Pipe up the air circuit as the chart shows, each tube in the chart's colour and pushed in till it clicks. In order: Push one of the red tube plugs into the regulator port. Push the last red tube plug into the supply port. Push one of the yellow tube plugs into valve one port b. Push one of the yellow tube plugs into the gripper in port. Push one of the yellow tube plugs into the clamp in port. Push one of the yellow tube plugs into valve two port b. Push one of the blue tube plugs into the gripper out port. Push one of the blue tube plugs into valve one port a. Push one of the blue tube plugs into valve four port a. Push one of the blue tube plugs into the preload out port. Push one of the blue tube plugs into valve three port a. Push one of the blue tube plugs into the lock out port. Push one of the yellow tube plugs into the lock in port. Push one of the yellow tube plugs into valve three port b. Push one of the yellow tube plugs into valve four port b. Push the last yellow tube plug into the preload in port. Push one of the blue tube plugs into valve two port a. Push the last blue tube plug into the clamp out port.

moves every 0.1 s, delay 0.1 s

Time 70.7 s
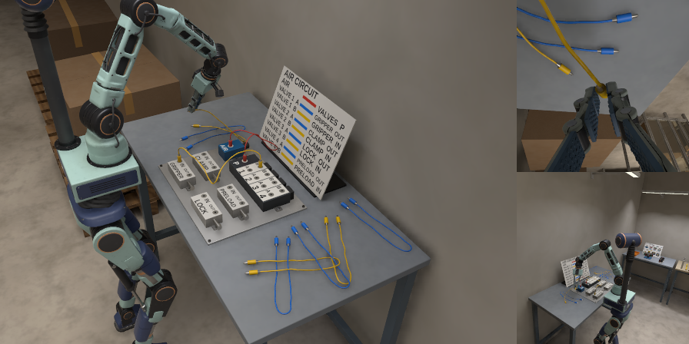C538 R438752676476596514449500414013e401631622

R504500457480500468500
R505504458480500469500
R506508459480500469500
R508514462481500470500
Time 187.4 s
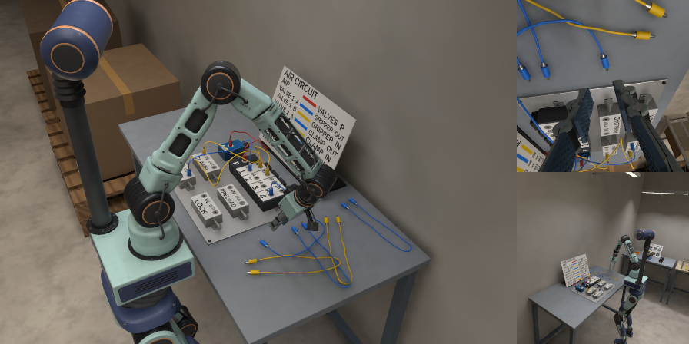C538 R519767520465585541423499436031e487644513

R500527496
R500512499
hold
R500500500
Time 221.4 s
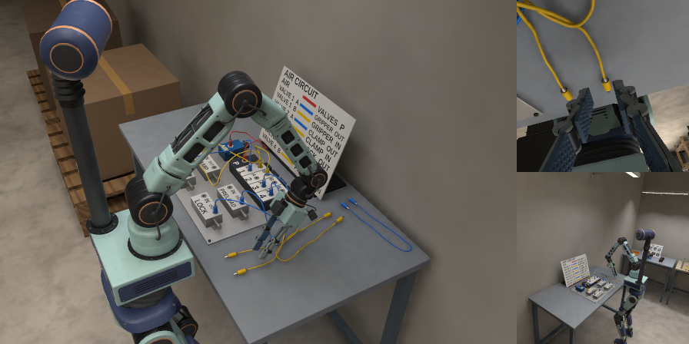C538 R502777509445579472545500411030e493652516

R481518490493500514500
R484519491495500510500
R488518493497500506500
R493515496
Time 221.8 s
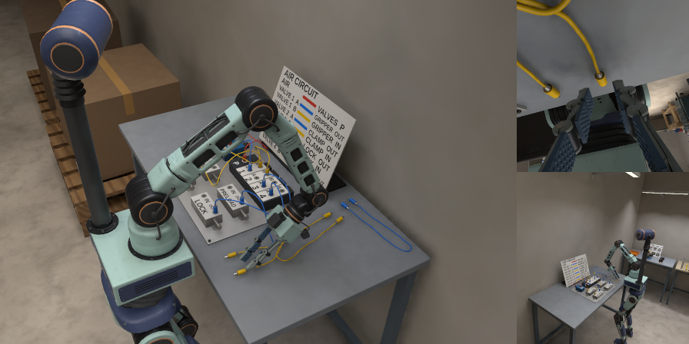C538 R494786505431564466545500411030e502663520

R497512498
R499509499
hold
hold
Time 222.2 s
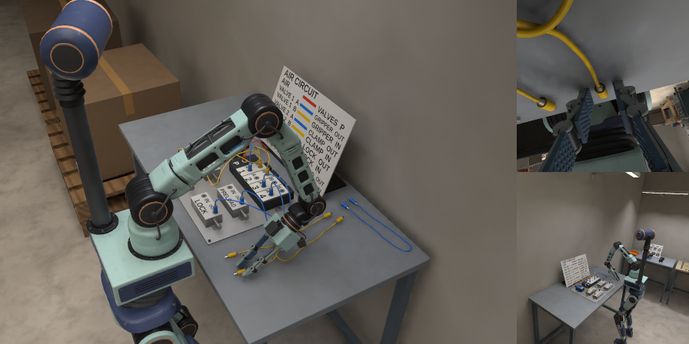C538 R493789504431564465545500411030e503666520

R500503501500500499490
R500503501500500499490
R501503500501500499490
R502503499500499499478
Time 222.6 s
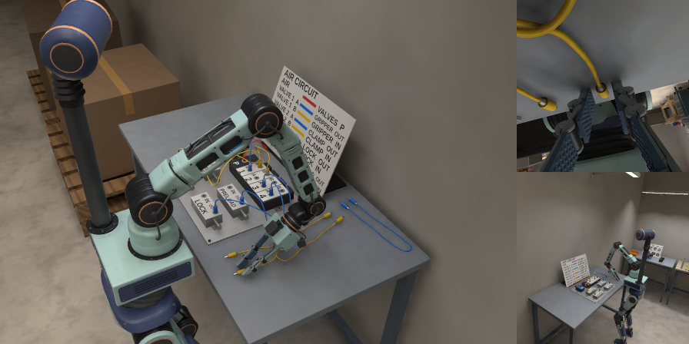C538 R493789505431564465545500411020e503666520

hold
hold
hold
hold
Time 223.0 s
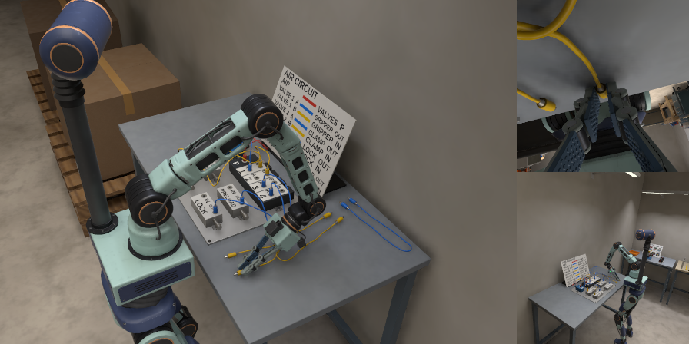C538 R493789504431563465545500411013e503666521

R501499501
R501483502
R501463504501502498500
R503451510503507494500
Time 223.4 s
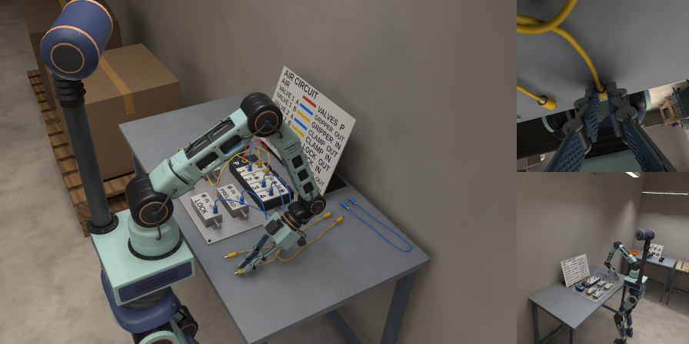C538 R494784505432565465545499411013e499659519

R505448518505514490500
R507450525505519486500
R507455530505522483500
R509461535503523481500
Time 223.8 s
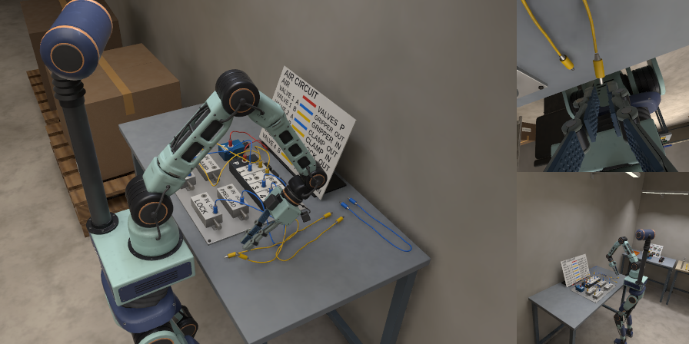C538 R496760515442581488520499402005e479638510

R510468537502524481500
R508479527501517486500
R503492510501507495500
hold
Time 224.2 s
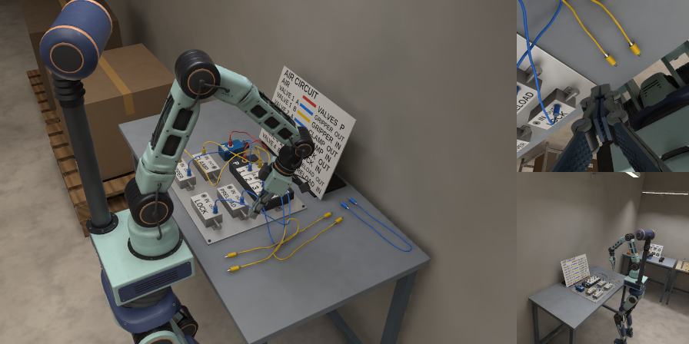C538 R499751526459591501497499400000e465630506

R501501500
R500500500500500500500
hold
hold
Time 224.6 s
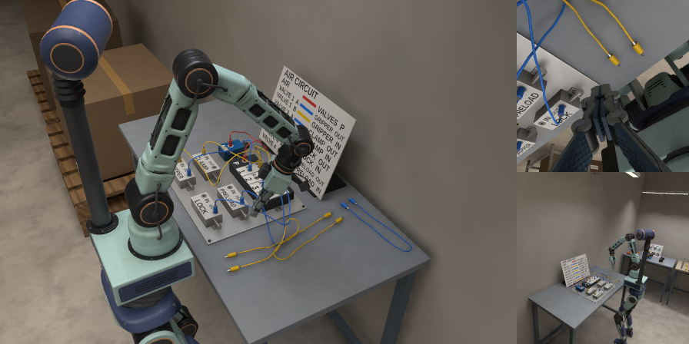C538 R499751526458591501496500400000e465630506

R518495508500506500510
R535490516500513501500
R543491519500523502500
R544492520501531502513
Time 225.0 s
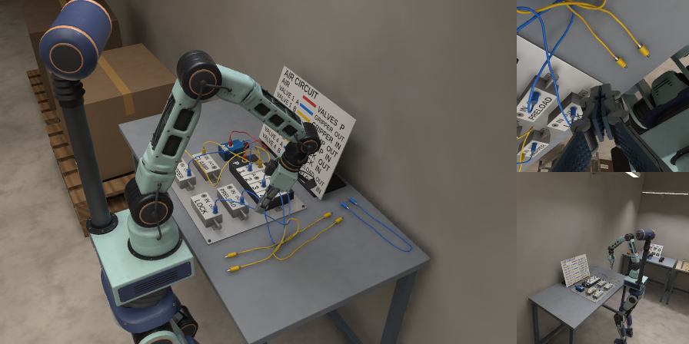C538 R509748530458590507483500401009e471633508

R543493519501536501500
R540496518501538501509
R538497517502539501500
R537498515502538501508
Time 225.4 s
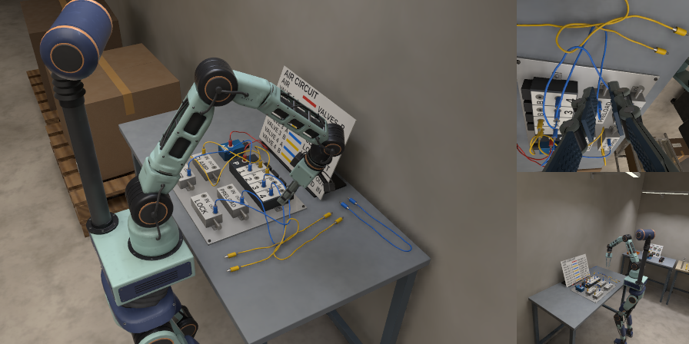C538 R527746538465589529435499424025e478637508

R537500515502538501500
R537502515502539500500
R537503514502540500500
R536505514502539499500
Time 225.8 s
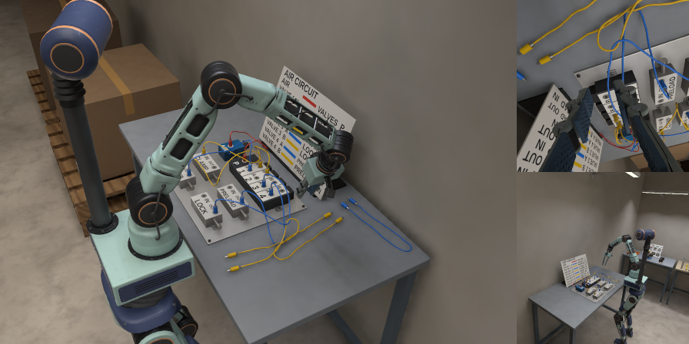C538 R543746545485588546404499471031e479637508

R536509513502539499500
R535514513502539499500
R530524510502538499500
R523533506502537498500
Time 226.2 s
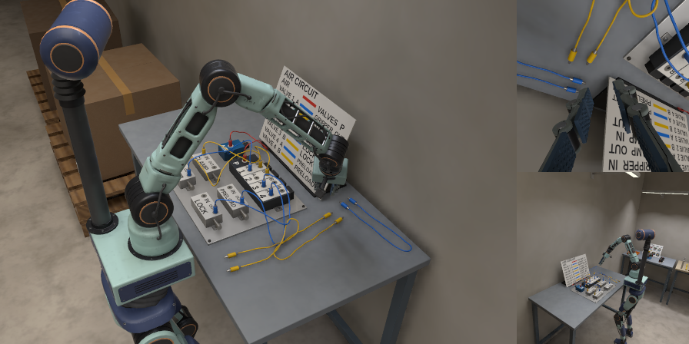C538 R558751551513586549404499528031e479638512

R509541500501534498500
R496544494500530498500
R488540491500518499500
R488534491
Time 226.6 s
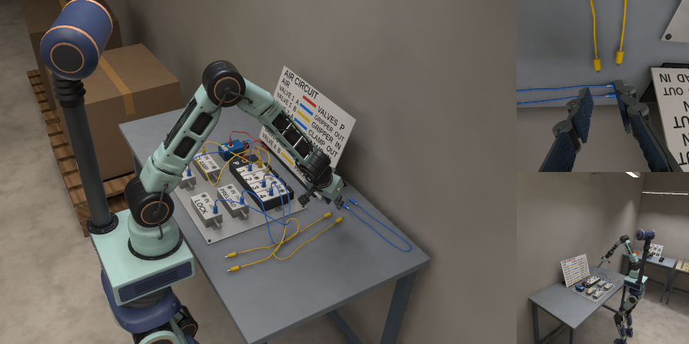C538 R561768551536585539426500567031e482641513

R493520495499501500500
hold
R499500501
hold
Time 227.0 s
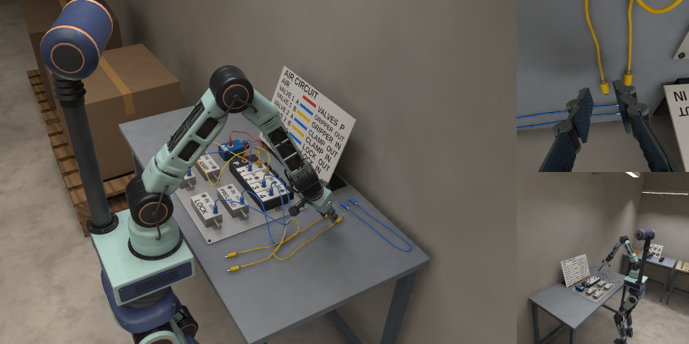C538 R559775549537585538428500569031e485643512

R501501502501500500500
R505504508504501497500
R511509513507502493500
R513514514510503490500
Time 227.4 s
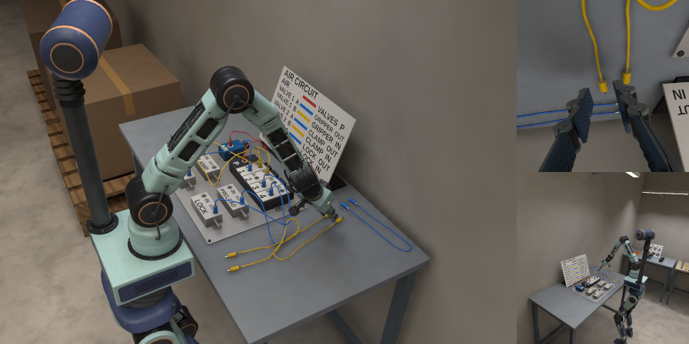C538 R560776551539582541429499570031e487645513

R514515513512503488500
R514517511511504488500
R512519509508504490500
R508517506504502493500
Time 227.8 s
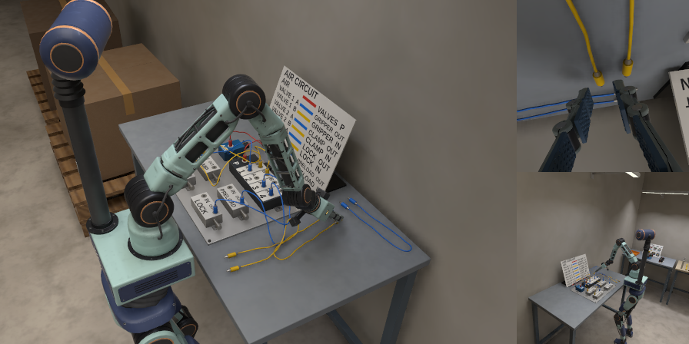C538 R566783557553568550432499573031e495656523

R505515504
R502511502
R500508501
R500505501
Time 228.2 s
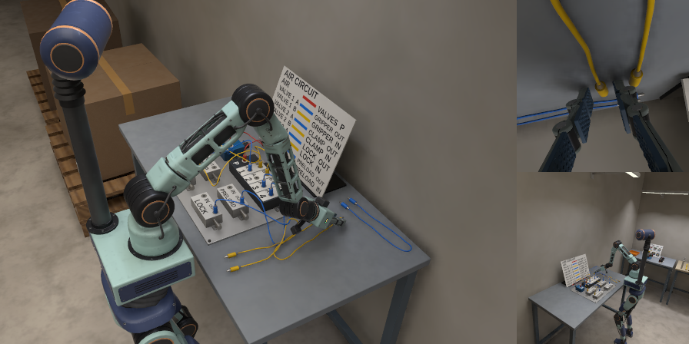C538 R568789558557564552432500574031e498662526

R500505501500500501500
hold
hold
R500505501500500501490
R500505501500500501490
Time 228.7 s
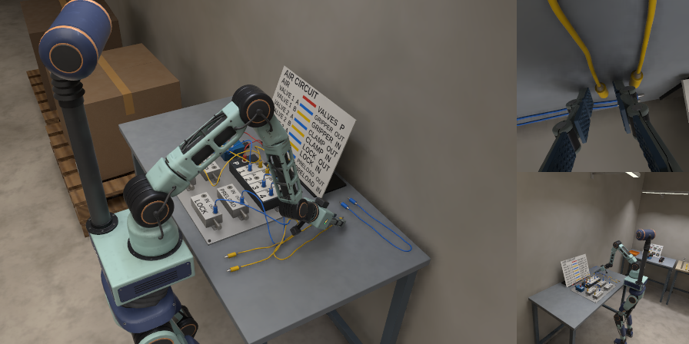C538 R568789558557564552433500574031e498662526

R500505501500500501490
R498505502500499501477
hold
R498504501499500502500
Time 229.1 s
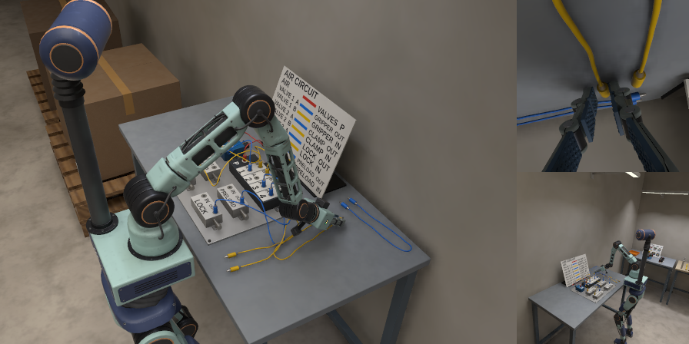C538 R568789558558563552432501574014e498662526

hold
hold
R498505501e499503506
Re495506518
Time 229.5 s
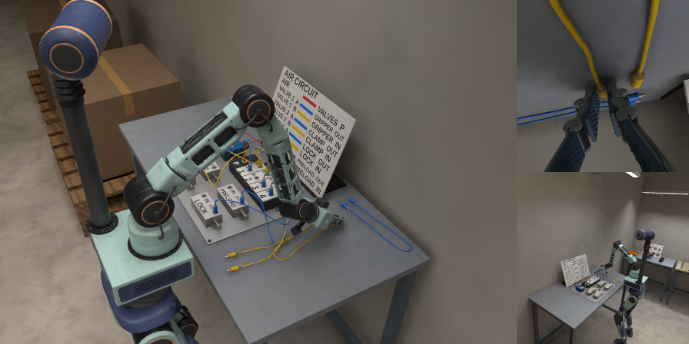C538 R568789558557564552433500574013e498662527

Re490509528
Re488511532
Re487513532
Re486515532
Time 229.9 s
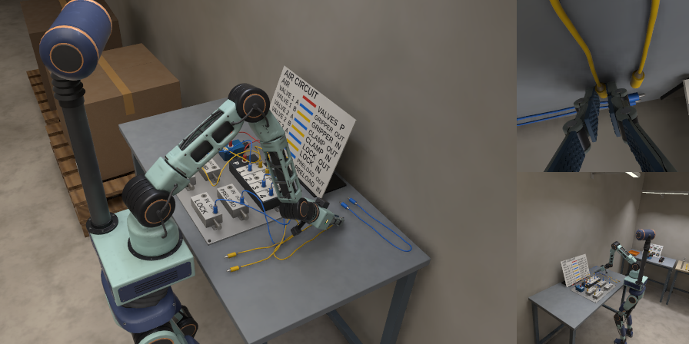C538 R568789558557563552433500574013e493666539

R498505500e485518532
R498501500e486514526
R498485499499497502500e487495510
R498467498498495503500e487473491
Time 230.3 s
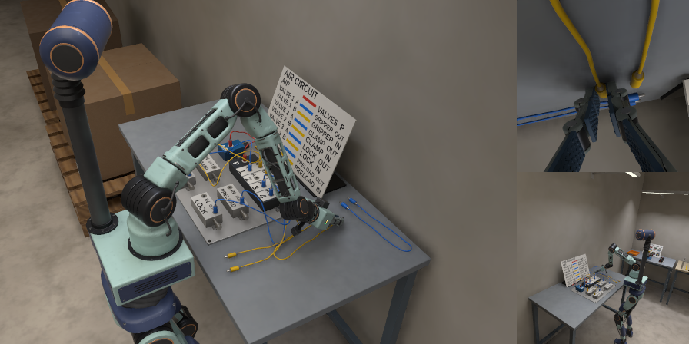C538 R568787558556565552431500573013e487669549

R497453495498494503500e484460480
R494450491498493503500e481457475
R489451486497493503500e479458473
R485454482497494503500e476460472
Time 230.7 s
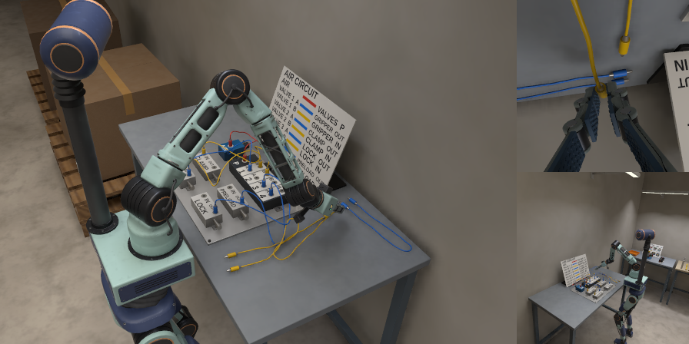C538 R565766554548569555425500566013e478651539

R480457479497495503500e474464472
R477460476497495503500
R475463474497495503500
R473465472497496503500
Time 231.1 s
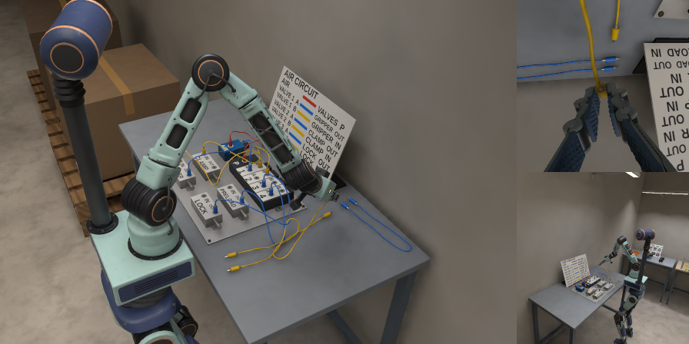C538 R557750546543572555421501561013e466636526

R471467471
R470467471
R470468471500501501500
R471470472500503501500
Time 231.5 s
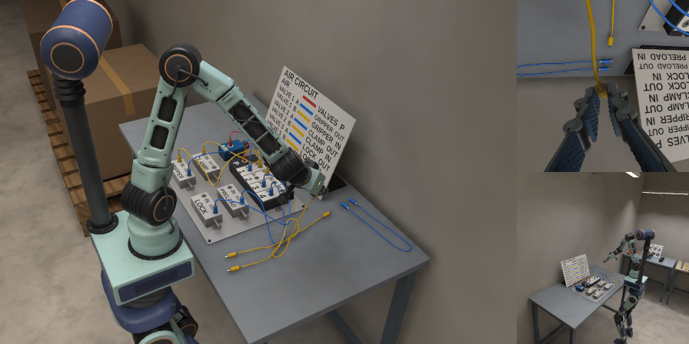C538 R545735533541574554420501560013e449625506

R473473474500504501500
R475474475500504501500
R477472475500506501500
R477467473499508501500
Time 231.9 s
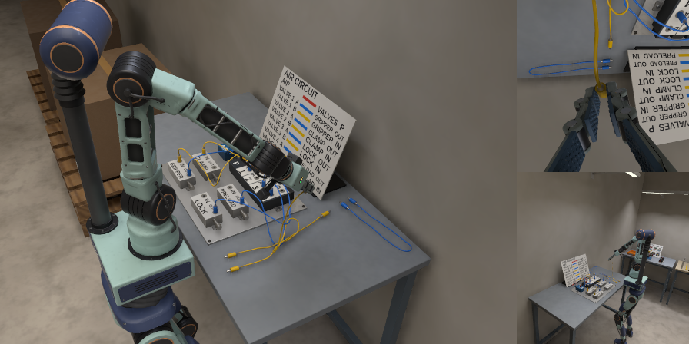C538 R532722520544574551425500566013e427624474

R478463472499508500500
R480460471499509500500
R486458472500509501500
R493456475500509501500
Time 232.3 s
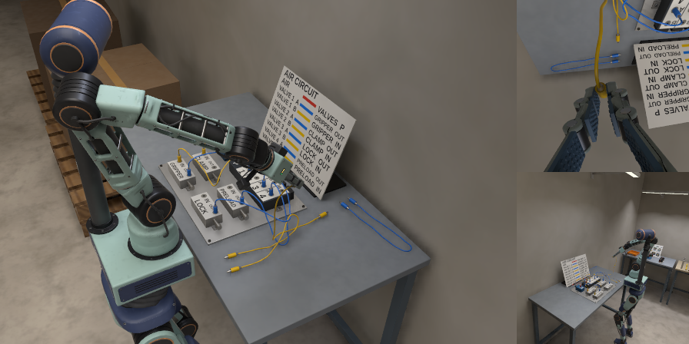C538 R524707509550574545433501574013e404629470

R500455478500508501500
R505454480500508500500
R511452481501509500500
R515452483501509499500e504498504
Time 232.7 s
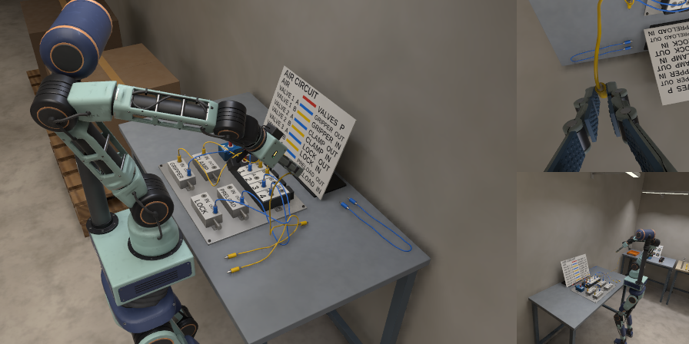C538 R525687500555574539443500582013e398630475

R519453485501508499500e509497496
R520454487501508498500e513496495
R522455488500509498500e516495498
R523455489500509498500e519495498
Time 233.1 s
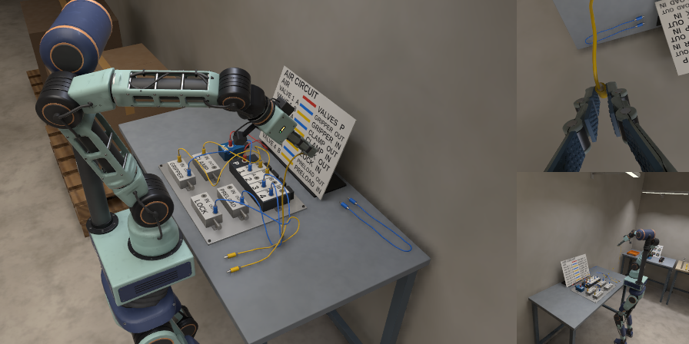C538 R533667494561573532453500588013e404628473

R522459490501508498500e520495498
R519466491501506498500e518496498
R513476494501504498500e512497500
R506489497500502499500e505499501
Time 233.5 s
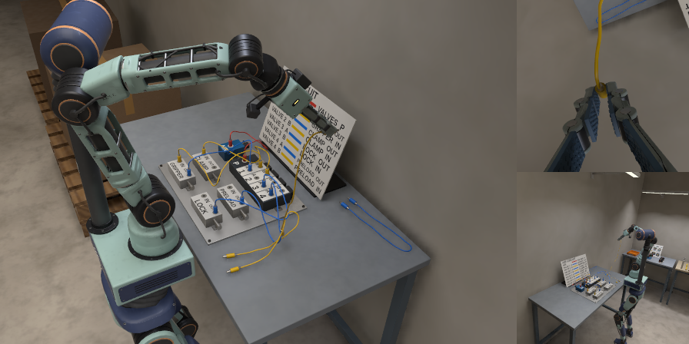C538 R541651489565571526463500593013e412626473

hold
hold
R500500500
hold
